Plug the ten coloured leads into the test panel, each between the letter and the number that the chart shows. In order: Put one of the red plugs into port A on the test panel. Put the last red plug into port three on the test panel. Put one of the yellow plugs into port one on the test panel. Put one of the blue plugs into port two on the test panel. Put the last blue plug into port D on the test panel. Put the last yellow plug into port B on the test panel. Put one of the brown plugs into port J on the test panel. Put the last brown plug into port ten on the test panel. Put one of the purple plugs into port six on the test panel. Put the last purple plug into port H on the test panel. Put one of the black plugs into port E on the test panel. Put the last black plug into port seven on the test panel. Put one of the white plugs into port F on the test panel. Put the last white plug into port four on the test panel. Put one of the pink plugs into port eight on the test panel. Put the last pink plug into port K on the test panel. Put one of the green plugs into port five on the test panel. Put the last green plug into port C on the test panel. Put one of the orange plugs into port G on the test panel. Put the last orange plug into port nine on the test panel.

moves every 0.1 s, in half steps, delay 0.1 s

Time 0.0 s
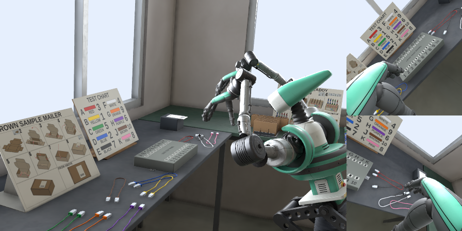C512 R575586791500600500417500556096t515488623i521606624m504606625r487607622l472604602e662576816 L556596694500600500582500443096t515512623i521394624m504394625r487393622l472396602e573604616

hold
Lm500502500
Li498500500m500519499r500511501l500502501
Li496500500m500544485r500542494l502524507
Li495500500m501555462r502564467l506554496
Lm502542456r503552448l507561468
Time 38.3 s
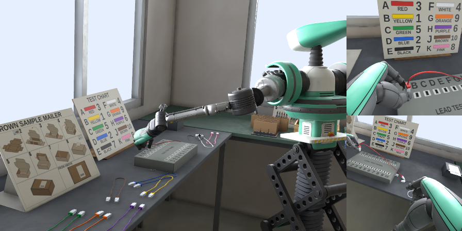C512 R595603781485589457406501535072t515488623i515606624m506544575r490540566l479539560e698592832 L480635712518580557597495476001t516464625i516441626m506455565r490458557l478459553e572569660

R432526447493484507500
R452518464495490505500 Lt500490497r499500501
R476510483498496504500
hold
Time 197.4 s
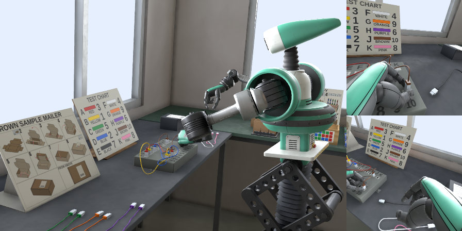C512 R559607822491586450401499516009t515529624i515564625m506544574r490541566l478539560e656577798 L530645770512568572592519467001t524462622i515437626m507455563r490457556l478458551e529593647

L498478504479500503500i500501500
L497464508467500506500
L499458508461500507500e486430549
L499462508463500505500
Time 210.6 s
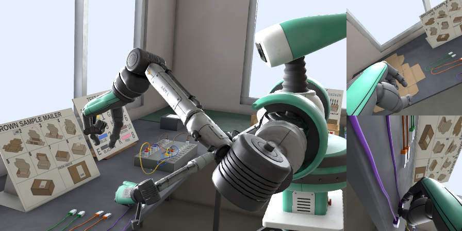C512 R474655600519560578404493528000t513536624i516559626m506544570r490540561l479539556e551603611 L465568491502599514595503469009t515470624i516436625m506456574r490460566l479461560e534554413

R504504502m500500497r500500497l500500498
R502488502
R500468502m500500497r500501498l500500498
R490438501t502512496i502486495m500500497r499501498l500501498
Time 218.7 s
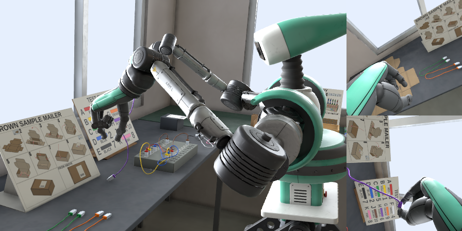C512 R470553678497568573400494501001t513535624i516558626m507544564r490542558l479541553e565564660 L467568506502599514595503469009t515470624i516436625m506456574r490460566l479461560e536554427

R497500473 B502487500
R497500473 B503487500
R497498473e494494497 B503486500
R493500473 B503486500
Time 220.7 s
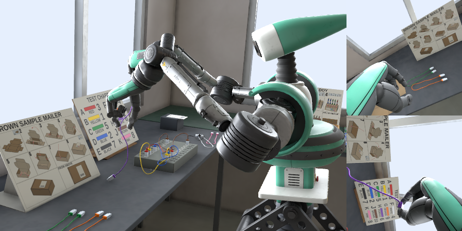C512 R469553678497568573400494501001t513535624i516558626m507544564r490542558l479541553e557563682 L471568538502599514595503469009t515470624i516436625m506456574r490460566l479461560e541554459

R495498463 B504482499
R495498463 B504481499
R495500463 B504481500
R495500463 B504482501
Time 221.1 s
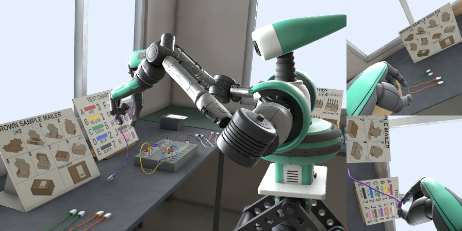C512 R470553678497568573400494501001t513535624i516558626m507544564r490542558l479541553e555562686 L472568546502599514595503469009t515470624i516436625m506456574r490460566l479461560e542554466

R495500463e484490482 B504482500
R493500461e486490484 B504481500
R495498461 B504481500
R494500465 B504482500
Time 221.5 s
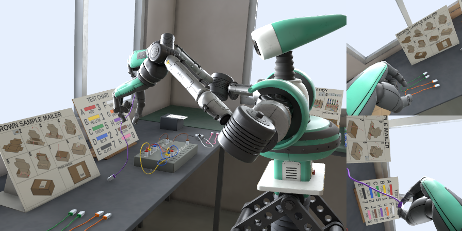C512 R470553678497568573400494501001t513535624i516558626m507544564r490542558l479541553e553561690 L473568552502599514595503469009t515470624i516436625m506456574r490460566l479461560e543554474

R494498465 B504482499
R495500461 B504481500
R495500461 B504481500
R495498463 B504482500
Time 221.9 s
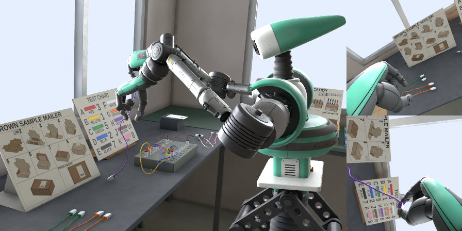C512 R470554678497568573400494501001t513535624i516558626m507544564r490542558l479541553e551560693 L475568561502599514595503469009t515470624i516436625m506456574r490460566l479461560e544555482

R494498465 B504482500
R493500463 B504482500
R495500463 B504482500
R494500465 B504483500
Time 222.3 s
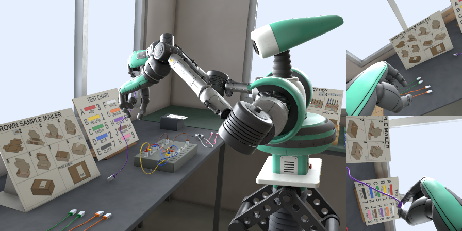C512 R469553678497568573400494501001t513535624i516558626m507544564r490542558l479541553e549559696 L476568569502599514595503469009t515470624i516436625m506456574r490460566l479461560e545555489

R494498465 B504483500
R494500465 B503483500
R495500463 B503482500
R496498465 B504483500
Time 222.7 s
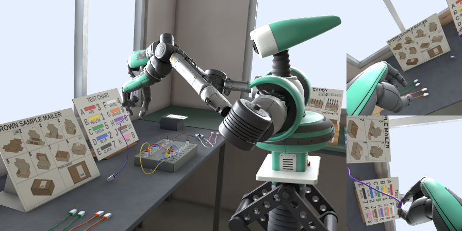C512 R469554678497568573400494501001t513535624i516558626m507544564r490542558l479541553e547558698 L477568576502599514595503469009t515470624i516436625m506456574r490460566l479461560e546554496

R496498467 B504483500
R494500469 B503484500
R494500467 B503484500
R496498467 B504485500
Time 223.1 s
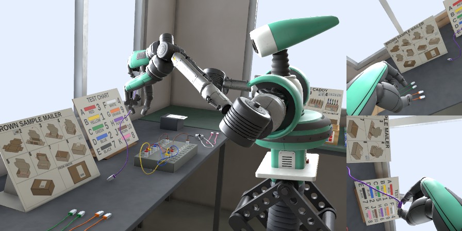C512 R469554678497568573400494501001t513535624i516558626m507544564r490542558l479541553e546557700 L478568583502599514595503469009t515470624i516436625m506456574r490460566l479461560e547555503

R496500467 B504484500
R496500471 B503485500
R496500471 B503485500
R496498471 B503486500
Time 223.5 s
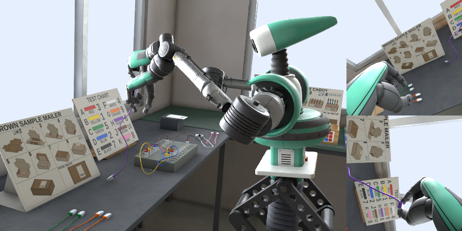C512 R469554678497568573400494501001t513535624i516558626m507544564r490542558l479541553e545556701 L479568589502599514595503469009t515470624i516436625m506456574r490460566l479461560e548555510

R496498469 B503486500
R495500473 B503486500
R496500471 B503486500
R497500475 B503487500
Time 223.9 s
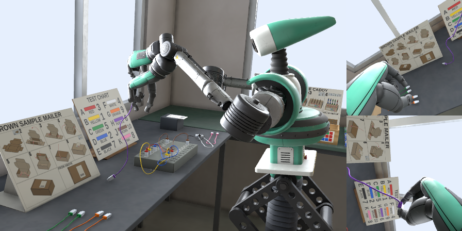C512 R469553678497568573400494501001t513535624i516558626m507544564r490542558l479541553e545555702 L480568595502599514595503469009t515470624i516436625m506456574r490460566l479461560e549555516

R497498475e498490482 B503488500
R497498475e498488484 B503488500
R497498475 B502489500
R497502477 B502489500
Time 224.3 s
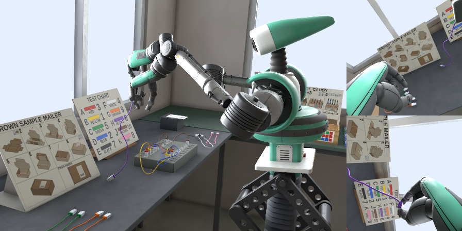C512 R469553678497568573400494501001t513535624i516558626m507544564r490542558l479541553e545553703 L480568600502599514595503469009t515470624i516436625m506456574r490460566l479461560e550554521

R497498479 B502490500
R497498479 B502490500
R496500481 B502490499
R498500480 B502490500
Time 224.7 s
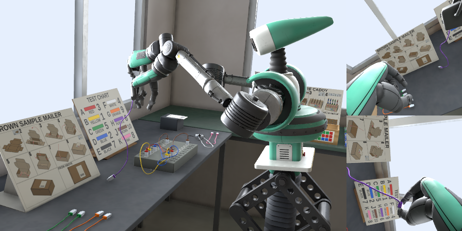C512 R469553678497568573400494501001t513535624i516558626m507544564r490542558l479541553e545552703 L481568604502599514595503469009t515470624i516436625m506456574r490460566l479461560e550554525

R498500484 B502492500
R498498484 B502493500
R498498484 B502493500
R498500486 B501493500
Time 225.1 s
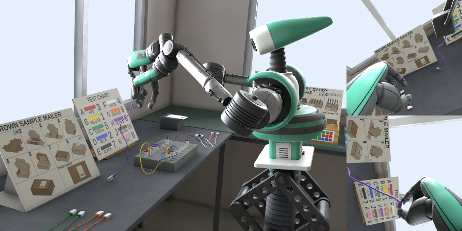C512 R469553678497568573400494501001t513535624i516558626m507544564r490542558l479541553e546552703 L481568608502599514595503469009t515470624i516436625m506456574r490460566l479461560e551554529

R499500488 B501493500
R499498490 B501494500
R499498490 B501495500
R497500490 B501495500
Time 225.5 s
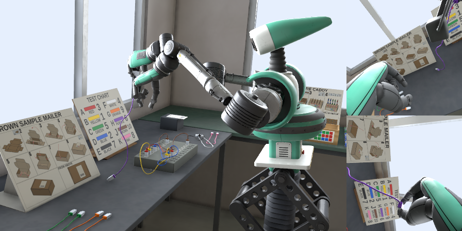C512 R470553678497568573400494501001t513535624i516558626m507544564r490542558l479541553e546551704 L482568610502599514595503469009t515470624i516436625m506456574r490460566l479461560e551554532

R499500490 B501496500
R499500494 B501496500
R500500496
R501498494 B501497500
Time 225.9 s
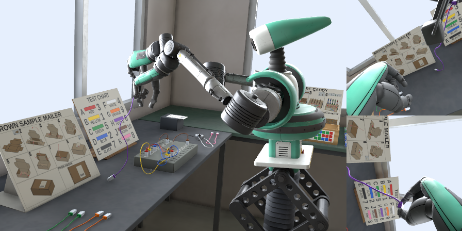C512 R470553678497568573400494501001t513535624i516558626m507544564r490542558l479541553e546551704 L482568612502599514595503469009t515470624i516436625m506456574r490460566l479461560e551554533

R500498496
hold
hold
R500500498
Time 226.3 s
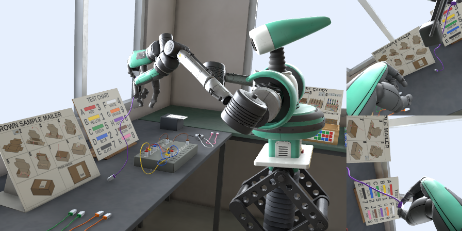C512 R470553678497568573400494501001t513535624i516558626m507544564r490542558l479541553e546550704 L482568613502599514595503469009t515470624i516436625m506456574r490460566l479461560e551554534

hold
hold
R505502507 L501500504
R534516538496500501500e503506571 L504506517502500500500
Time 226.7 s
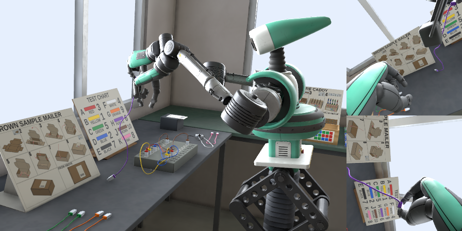C512 R470553678497568573400494501001t513535624i516558626m507544564r490542558l479541553e546550703 L482568612502599514595503469009t515470624i516436625m506456574r490460566l479461560e551554534

R563532574490500501500e516504633 L508516533504500499500
R582546601486502500500t500509497e533498659 L514530562506500497500
R584554605482504500500t501510496i502491497r500500499e550490651 L518544585511500495500
R576566598468508500500t501512496i502489497m500501499l500500499e568496648 L522554601513500496500
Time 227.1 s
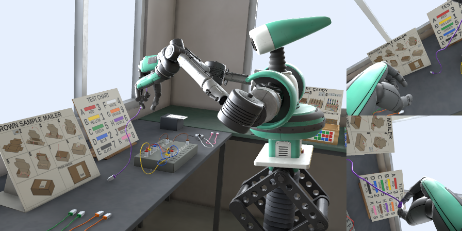C512 R482561693496572569400493501001t513535624i516558626m507544564r490542558l479541553e549551725 L484572621503598518595503469009t515470624i516436625m506456574r490460566l479461560e549554535

R569582591452510500500t502513496i502488496r500501498e582514637 L521560605515498496500
R564598587439514503500t502513496i502486495e595554629 L523564610515498496500
R558606586431518504500t503515495i502485494m500500499l500501499e612584617 L524564614517500494500
R556610586427520507500e633600601 L524564614517500494500
